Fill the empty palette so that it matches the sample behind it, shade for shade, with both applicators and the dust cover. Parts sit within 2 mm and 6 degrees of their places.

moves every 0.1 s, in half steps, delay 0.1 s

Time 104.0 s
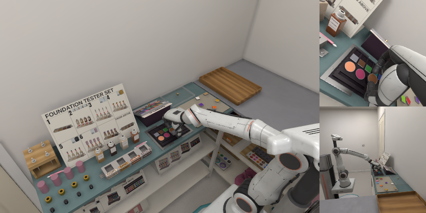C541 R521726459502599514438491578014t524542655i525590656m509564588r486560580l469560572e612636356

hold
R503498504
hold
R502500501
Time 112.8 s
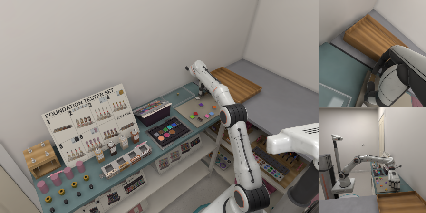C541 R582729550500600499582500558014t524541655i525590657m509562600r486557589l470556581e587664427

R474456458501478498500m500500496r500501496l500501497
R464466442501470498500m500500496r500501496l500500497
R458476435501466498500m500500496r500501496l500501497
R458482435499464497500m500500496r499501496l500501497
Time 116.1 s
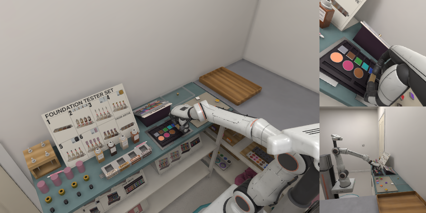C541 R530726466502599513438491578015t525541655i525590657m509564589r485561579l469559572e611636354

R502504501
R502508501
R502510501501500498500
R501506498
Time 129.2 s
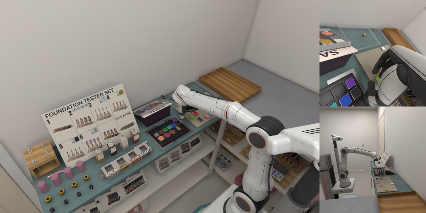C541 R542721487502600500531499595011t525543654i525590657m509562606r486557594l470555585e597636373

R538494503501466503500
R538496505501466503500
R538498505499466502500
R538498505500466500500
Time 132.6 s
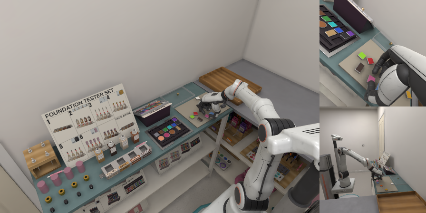C541 R575727492500600498425501566011t525543654i525590657m509562606r486557594l470555585e604636376

R500506500
hold
hold
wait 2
R501500498t499505500i500495500
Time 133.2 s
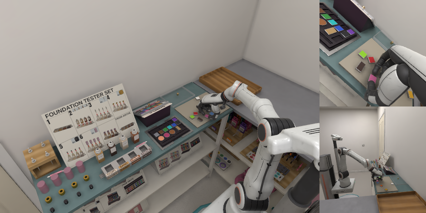C541 R575729492500600499425501566011t525543654i525590657m509562606r486557594l470555585e604636376

hold
Rt500504500i500495500
Rt500499499i500499499
Rt501502498i501496497m500500498r500500498l500501498
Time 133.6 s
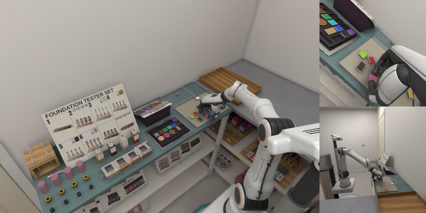C541 R575729492500600499425501566007t524546655i525587657m509562606r486557594l470555585e604636376

Rt501505497i501493496m500499495r500500496l501500496
R496488498503504499500t501507497r500500496l501501496
R488470497503510499500t501508497m500500495r500500496l501501496
R477462493503520499500m500500495r500500496l501501496
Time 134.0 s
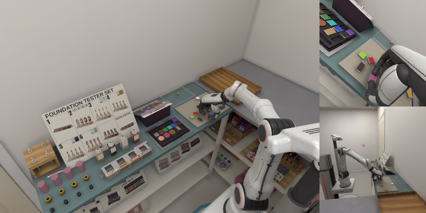C541 R575728492500600499426500567007t524545654i525586656m509561601r486557590l470556581e604636375

R467468490503528499500r500500496
R461476488503534499500m500500496r500501496l500501497
R461482488504536500500m500500496r500501496l500501497
R461488490504534500500
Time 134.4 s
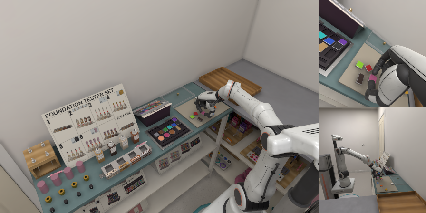C541 R567721490501600501446499584007t524545654i525587656m509561595r486558585l470558576e604635364

R461490490504534500500m500500496r499501496l500501497
R461492490503534499500
R461492490503532499500m500501497r499501497l500501498
R462496490504532497500m500502498r500502498
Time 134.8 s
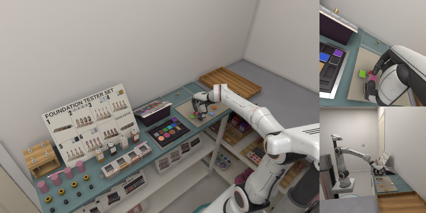C541 R558720488502600503469498595008t524545654i525587656m509561591r486558581l469559573e606635361

R461496490504534497500
R459496489503534499500
R459498489503536499500
R460500491502536496500
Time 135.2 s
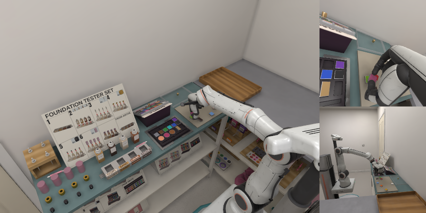C541 R551719486504600504492496600008t524545654i525587656m509563589r486560580l469559573e606635361

R460500491502536496500
R461502492502536496500
R460502491502536496500
R461502490499536497500
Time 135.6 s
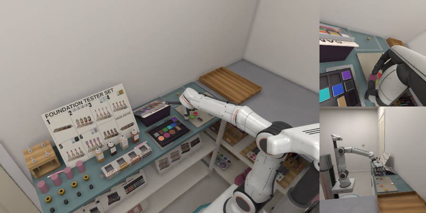C541 R542719484507600506519493598008t524545654i525587656m509563589r486560580l469559573e601635368

R461502490499536497500
R461504492499534497500
R461506492497534496500
R462508490497536496500
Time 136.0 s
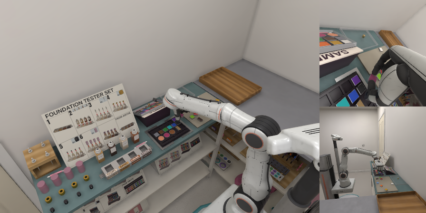C541 R533719482510599504547491588008t524545654i525587656m509563589r486560580l469559573e589638379

R461510490497536496500
R461512490497536496500
R462516490497536496500
R466520492497534496500
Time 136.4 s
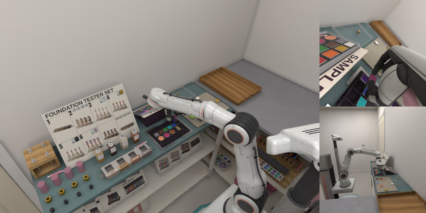C541 R525721480513599502567490574008t524545654i525587656m509563589r486560580l469559573e579642385

R474526494497524496500
R485526495496516498500
R495516496
hold
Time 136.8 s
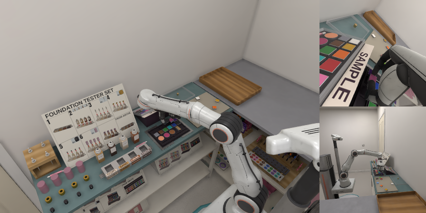C541 R520726479515599498578489561008t524545654i525587656m509563589r486560580l469559573e568648393

hold
hold
hold
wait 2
R502498501
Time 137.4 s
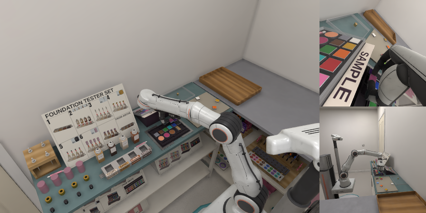C541 R520726479515599498578489562008t524545654i525587656m509563589r486560580l469559573e568648393

hold
R503498499
hold
R503498499
R503502499500502500500
R500506500
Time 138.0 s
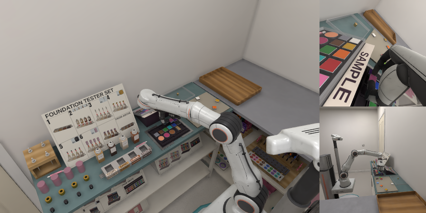C541 R520726479515599498578489562008t524545654i525587656m509563589r486560580l469559573e568648393

R500508500502502501500
R501506498
R501504498
R500502500
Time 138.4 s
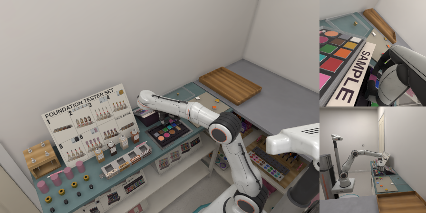C541 R520728479515599498579489560008t524545654i525587656m509563589r486560580l469559573e567649393

R497500501
R497498501
R500500500499500506500
R505502498500500513500
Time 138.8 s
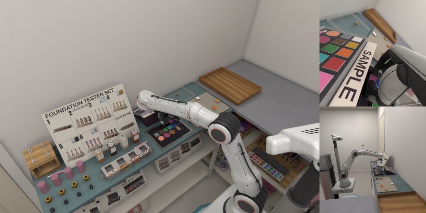C541 R519728479514599498579490561008t524545654i525587656m509563589r486560580l469559573e567649393

R507500499503500512500
R504498500
R503500499
hold
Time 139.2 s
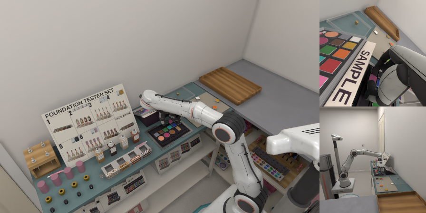C541 R519729479508600499580494560008t525545654i525587656m509563589r486560580l469559573e570647392

hold
R501496498
R501490498
R503486499498504499500
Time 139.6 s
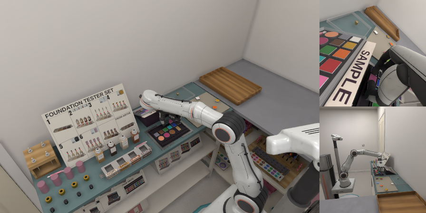C541 R519728479508600499580494560008t525545654i525587656m509563589r486560580l469559573e570647392

R505486498499506497500
R503492499499504497500
hold
hold
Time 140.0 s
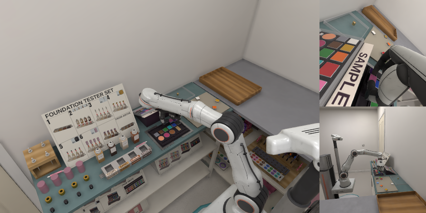C541 R519727479509600498581494558008t525545654i525587656m509563589r486560580l469559573e569648393

hold
R504500500
R504502500500498500500
R504504502500496500500
R502506501
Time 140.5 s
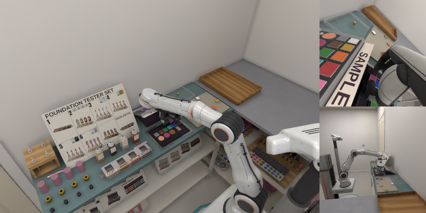C541 R520727479510600498580494559008t525545654i525587656m509563589r486560580l469559573e569648392

hold
R498502499
hold
R498500499
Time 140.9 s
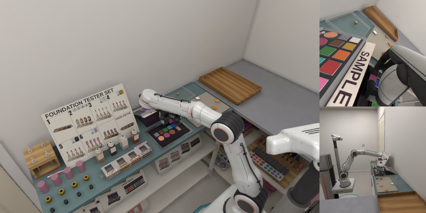C541 R519728479510600498580493559008t525545654i525587656m509563589r486560580l469559573e569648393

R500500500500500504500
R503500499503500512500
R505500498502500514500
R505500498t500508496i501494498m500501500r499502499
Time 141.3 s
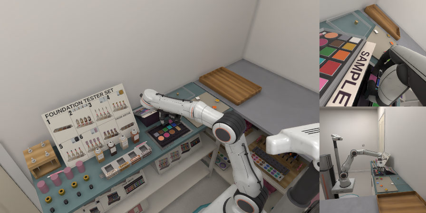C541 R519729479504600499580497559008t524545654i525587656m509563589r486560580l469559573e570647392

hold
hold
Rt500504498i500497499r500499500
Rt501500500i500499500m500499500
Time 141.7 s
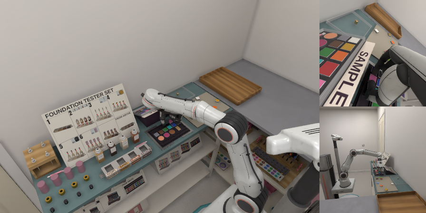C541 R519729479502600499580499559009t524546654i525587657m509564589r485561579l469559573e572646391

Rt500499500i500501499
Rt500498500i500502500
Rt500498500
hold
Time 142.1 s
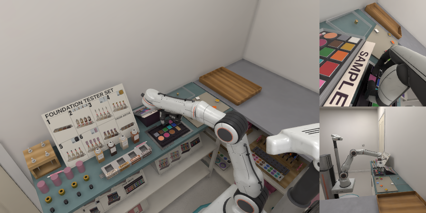C541 R519729479502600499580499559010t524544654i525587656m509563589r486560580l469559573e572646391

R508488502500504500500i499502500
R519468507500508500500i499502501
R539458517502516501500m500499505r500499502l500499502
R563464526502526501500m500499508r500499505l501496504
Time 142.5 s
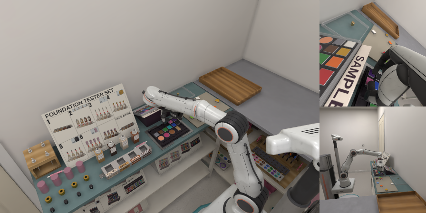C541 R521725480502600499583499556012t524543654i525589656m509563589r486560580l469559573e572646391

R577476533500532500500m500501510r500499505l501497507
R583486536499536502500m499500509r500498509l501499504
R583494536500536500500m499500507l501500503
R581500535500536500500m500500503r500499507l501500502
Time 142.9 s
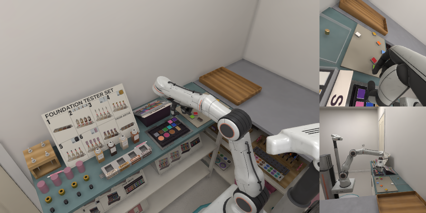C541 R540720489500600499595500530012t524543654i525590657m509562602r486557589l469556579e577646396

R581506535501536498500m500500503r500500503l500500502
R580510532501534498500r500500503l500500502
R568516529501530498500l500500503
R548524519500520500500m500500501
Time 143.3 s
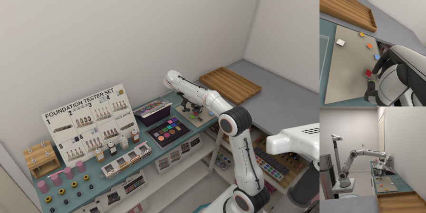C541 R554722495500600499600500508012t524543654i524590657m509562604r486557593l469556582e579648402

R526522511501510498500l501500502
R512510503501504498500
Rl501500501
Rl500500501
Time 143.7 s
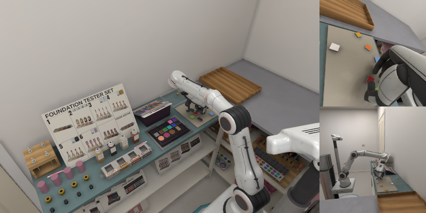C541 R559726498500600499600500500012t524543654i524590657m509561605r486557594l470556584e579649405

R501498498
R501502498
R501508498
R501512498
R501512498
R501510498
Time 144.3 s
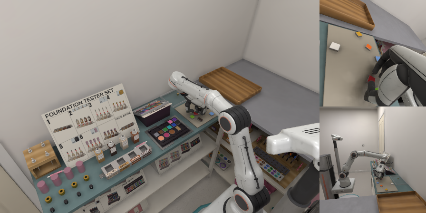C541 R559728498500600499600500500012t524543654i524590657m509561605r486557594l470556585e579649405

hold
hold
hold
hold
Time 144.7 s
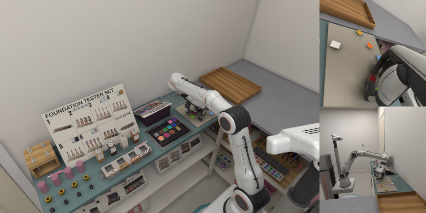C541 R559729498500600499600500500012t524543654i524590657m509561605r486557594l470556585e579650406

R501498498t500503501i501497500
Rt500505501i501494500
hold
Rt500504500i500494500
Rt500500498i500498498
Rt501503497i501495497m500500497r500501497l501500497
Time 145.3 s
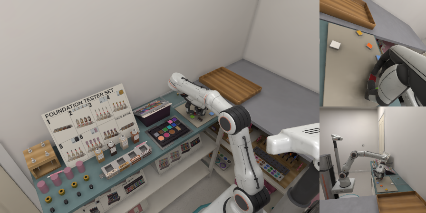C541 R559729498500600500600500500007t524546656i525586658m509562605r486557594l470556585e579650405

Rt501507496i502493496m500500495r500500496l501501496
Ri501493497r500500496
R499494497500498500500t501509497i501492497m500500495r500500496l501501496
R488474492500494500500m500500496r500500496
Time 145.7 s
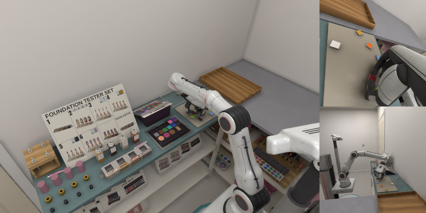C541 R559729498500600499600500501008t525545655i525586657m509562600r486557590l470556581e579649405

R474456485499488497500m500500496r500500496l501501497
R447454472497478496500m500500496r500501496l500501497
R421468461496468494500m500500496r500501496l500501497
R407478454495464493500m500500496r500501496l500501497
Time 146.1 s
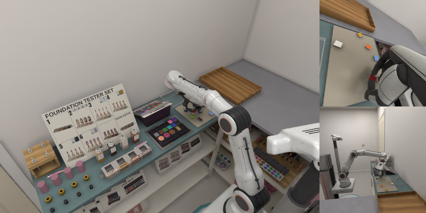C541 R551721493502600498599498513008t525545655i525586657m509562595r486558585l470558577e577648401

R407490452495464493500m500501496r499501496l500501497
R409498453496464494500
R411502454496464494500
R411510454496464494500m500501498r500502499l500501499
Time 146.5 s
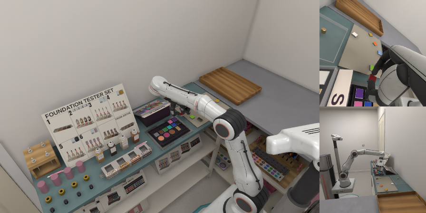C541 R531719483510599497591493540008t525545655i525586657m509563590r486558581l469559573e570648396

R413518455498464495500
R434528466500472496500
R461532479499482497500r499502499
R487522491
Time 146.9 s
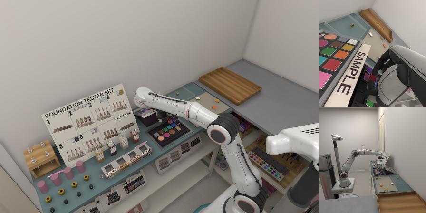C541 R515724475516599498579488560008t525545655i525586657m509564589r486560580l469560572e564650392

R497506496
hold
hold
hold
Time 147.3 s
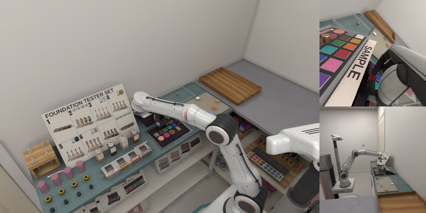C541 R513726474516599498578489562008t525545655i525586657m509564589r485561579l469560572e564650392

R503502499
R503506499501502503500
R502508501
R502506501
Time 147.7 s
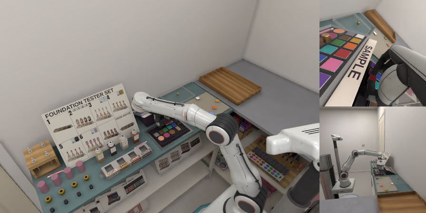C541 R513727474515599498578489561008t525545655i525586657m509564589r485561579l469560572e564650392

R500504500
R498502499
R498500499
R498498499
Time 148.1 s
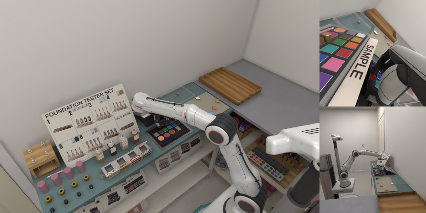C541 R513728474515599498579489561008t525545655i525586657m509564589r485561579l469560572e564650392

R502500501501500507500
R504502500502500514500
R505502498501500512500
hold
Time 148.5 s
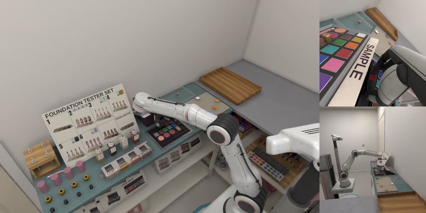C541 R512729474509600499579494561008t525546655i525586658m509564589r485561579l469560572e567648391

R503500499
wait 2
Rt500504498i501496498
Rt499500500i500499500
R503498499t500499500i500501500
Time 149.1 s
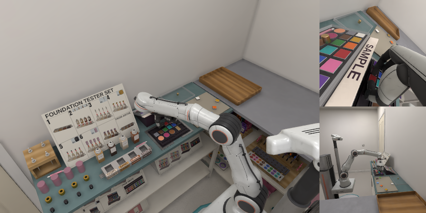C541 R512729474508600499579494561008t525545655i525586657m509564589r485561579l469560572e567648391

Rt500498500i500502500
Rt500497500i499503500
Ri499504500
hold
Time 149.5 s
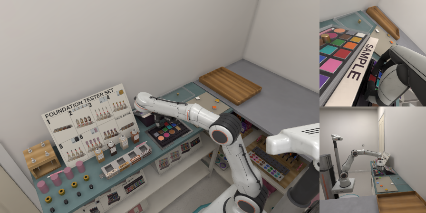C541 R512729474508600499579494561012t525543655i525588657m509564589r485561579l469560572e567648391

hold
R510490503500498500500i500502501
R524472510501494503500
R548462521501486503500t500501500i500501500m500499505r501499502l499499502
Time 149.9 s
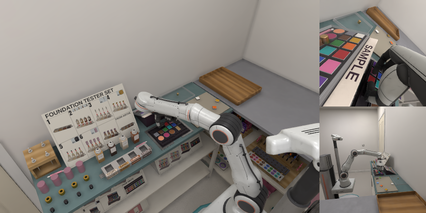C541 R514726475507600499578495563014t524542655i525591658m509564589r485561579l469560572e569647390

R573466533499476502500i500499499m500498510r501500505l500497507
R589476541499472502500m500497511r501498505l500498505
R596482545501470503500m500499510r500497509l501498507
R596488545501470503500m500501507r499497507l501500504
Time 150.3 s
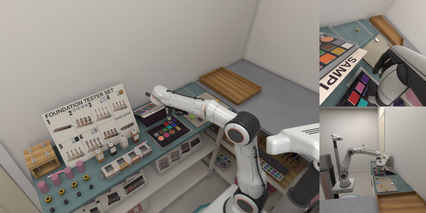C541 R532721484506600500564497577011t525543655i525591657m509561600r486559586l468557579e584640384

R598492546501470503500m500500503r499500505l501500502
R599494544503470504500m500501502r500500503l501500502
R601496545503468504500m500500502r500500503
R598498546501468503500
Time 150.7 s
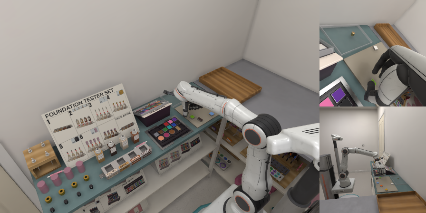C541 R550720493504600500547499588012t525543655i525591657m509561604r486558591l469557582e593637379

R596498545501470503500r500499502l500499502
R596500545503472504500
R600502547504470502500l501499501
R600506547502470501500
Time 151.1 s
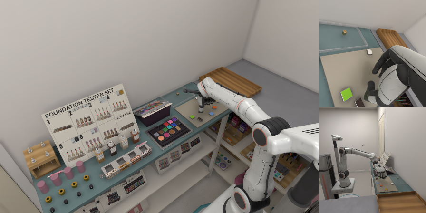C541 R573721504501600499521501598012t525543655i525591657m509561605r486557594l469556584e601636375

R594510544501472503500
R581516540502476501500
R557522528502484501500
R532522516502492501500
